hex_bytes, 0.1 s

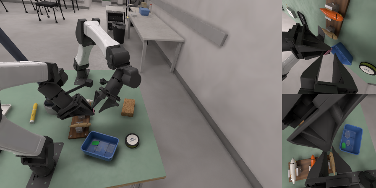R -155 455 397, 59 81 -3, 20 -19 -96, 18. L -138 445 408, -44 64 -63, 80 59 5, 32. Camera 567, 7 64 76, 99 -11 0

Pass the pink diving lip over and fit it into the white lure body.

8047FE7FC800800800C69800800800800800800926
